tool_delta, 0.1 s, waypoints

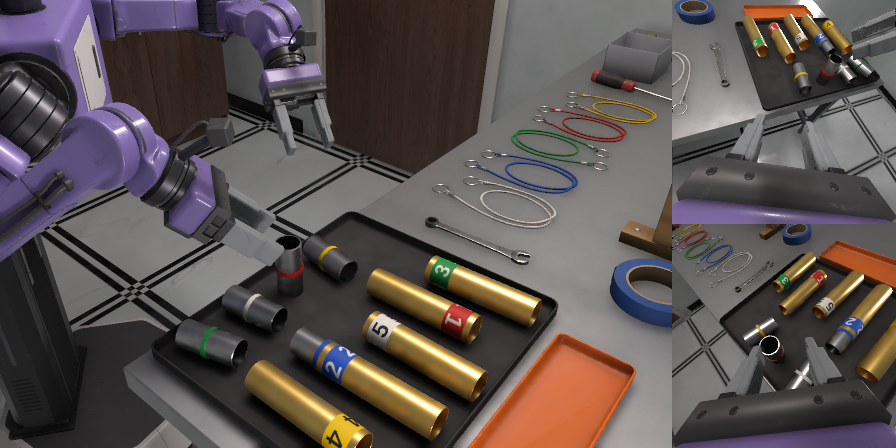R -88 435 619, 72 68 17, 23 1 -97, 58. L -44 439 880, 29 65 -70, -93 0 -38, 52. Camera 553, 0 56 83, 100 0 0

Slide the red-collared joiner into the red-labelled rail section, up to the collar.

R483489511530502473500 L500500500
